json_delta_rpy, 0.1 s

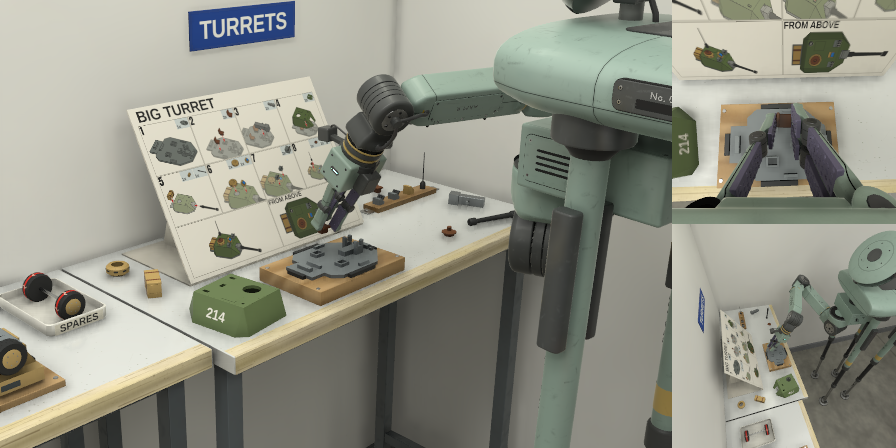R 642 57 93, 50 3 -86, 8 -100 1, 18. Base. Camera -461 989 612, 71 -61 -34, -65 -76 2

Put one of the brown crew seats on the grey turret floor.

{"arm": {"position": {"x": -1.4, "y": 5.1, "z": -6.1}, "rotation": {"roll": 0.1, "pitch": 0.1, "yaw": 0.3}, "grip": 0.10}}
